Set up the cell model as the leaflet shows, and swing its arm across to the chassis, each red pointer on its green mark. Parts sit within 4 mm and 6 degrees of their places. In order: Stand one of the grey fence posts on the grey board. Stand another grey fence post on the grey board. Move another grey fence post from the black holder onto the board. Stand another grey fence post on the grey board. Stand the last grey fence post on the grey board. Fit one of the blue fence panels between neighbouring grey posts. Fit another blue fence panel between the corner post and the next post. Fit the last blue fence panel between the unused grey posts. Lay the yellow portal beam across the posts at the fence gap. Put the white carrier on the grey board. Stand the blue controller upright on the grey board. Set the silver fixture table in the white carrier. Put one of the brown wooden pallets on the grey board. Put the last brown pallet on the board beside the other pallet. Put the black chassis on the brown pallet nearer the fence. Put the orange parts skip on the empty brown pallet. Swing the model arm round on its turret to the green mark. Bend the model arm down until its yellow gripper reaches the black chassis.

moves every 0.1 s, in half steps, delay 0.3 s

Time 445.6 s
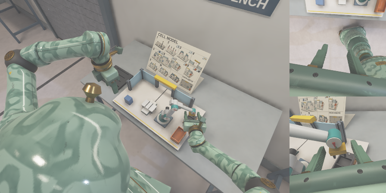C554 R551704364509534594599503490062e578647258 L455629354501600500563500423048e384589355

R492476428e528486448
R492476428e527486446
R492476438
R492480448
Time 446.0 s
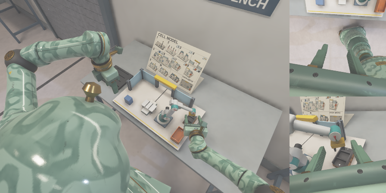C554 R551700354509534594599503490062e582644251 L455629354501600500563500423048e384589355

R497488470
hold
hold
hold
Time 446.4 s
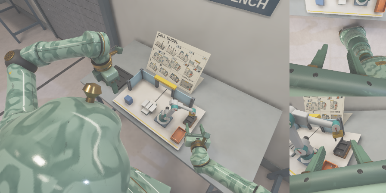C554 R549696340509534594599503490062e587642240 L455629354501600500563500423048e384589355

R499500498
hold
hold
hold
